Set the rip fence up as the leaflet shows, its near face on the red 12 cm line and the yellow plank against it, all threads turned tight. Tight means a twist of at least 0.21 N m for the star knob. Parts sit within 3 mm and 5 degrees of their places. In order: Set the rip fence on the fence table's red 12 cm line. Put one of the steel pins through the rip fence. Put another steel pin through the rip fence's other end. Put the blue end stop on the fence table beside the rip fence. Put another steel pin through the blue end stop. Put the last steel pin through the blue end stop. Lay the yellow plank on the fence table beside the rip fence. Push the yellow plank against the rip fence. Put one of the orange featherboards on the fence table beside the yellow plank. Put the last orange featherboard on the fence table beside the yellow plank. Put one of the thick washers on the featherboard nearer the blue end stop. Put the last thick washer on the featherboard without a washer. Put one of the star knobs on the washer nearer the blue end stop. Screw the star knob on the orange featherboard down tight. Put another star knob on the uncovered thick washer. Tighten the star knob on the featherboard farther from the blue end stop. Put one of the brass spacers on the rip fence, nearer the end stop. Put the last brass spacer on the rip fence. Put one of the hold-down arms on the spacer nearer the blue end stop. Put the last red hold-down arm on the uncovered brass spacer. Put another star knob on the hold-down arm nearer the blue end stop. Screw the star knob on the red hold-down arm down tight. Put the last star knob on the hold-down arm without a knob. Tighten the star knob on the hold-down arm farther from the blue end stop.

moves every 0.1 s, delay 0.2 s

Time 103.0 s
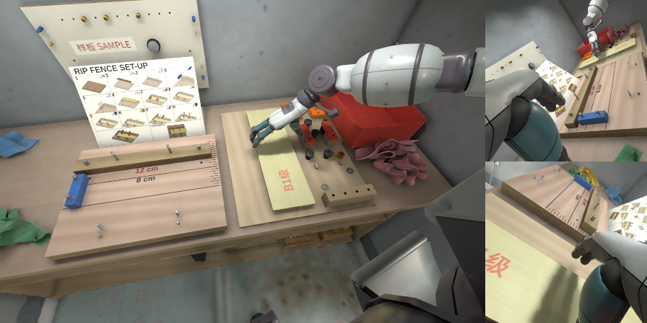C554 R532647380498600499401498483119t522469641i530647642m506647644e640545329 L322604297526594522429534438119t521514652i530370654m506370654e352596192 E473554

R499519497
R500515499
R499508500
hold
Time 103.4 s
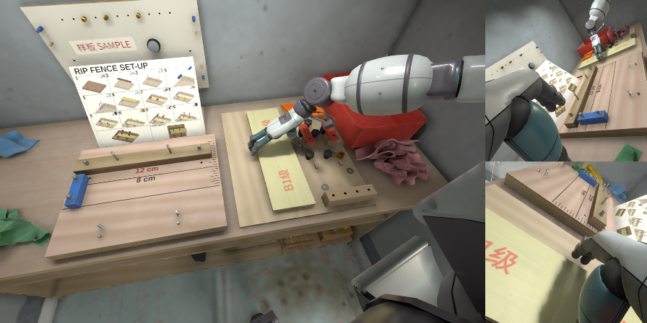C554 R531655378499600499401498483119t522469641i530647642m506647644e638548330 L322604297526594522429534438119t521514652i530370654m506370654e353596192 E473554

hold
Rt500502501i500498502m500498502
Rt500505503i500494504m500495504
Rt500508505i500491506m500492506
Rt500510507i500490507m500490507
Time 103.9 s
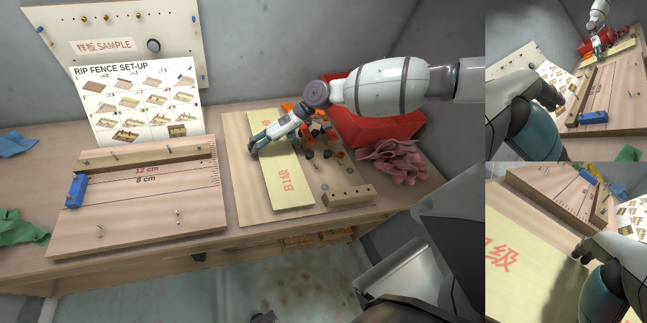C554 R531657378498600499401498483119t522469641i530647642m506647644e637548331 L322604297526594522429534438119t521514652i530370654m506370654e353596192 E473554

Rt500508505i500490507m500489506
Rt500503502i500496502m500494503
Rt500499497i500491503m500497500
Rt500510501i500485505m500495500
